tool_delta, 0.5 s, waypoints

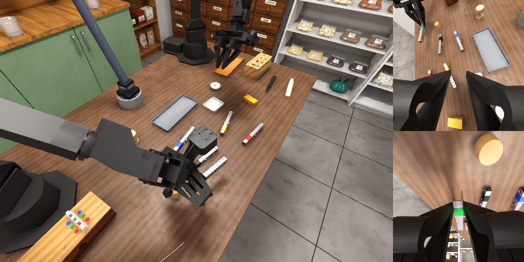R 7 457 223, 40 86 30, -66 5 75, 14. L 86 344 583, -30 79 -53, -58 30 76, 24. Camera 539, 0 76 65, 100 0 0

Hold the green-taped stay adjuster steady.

R414557509500488439490 L498494513496503508500
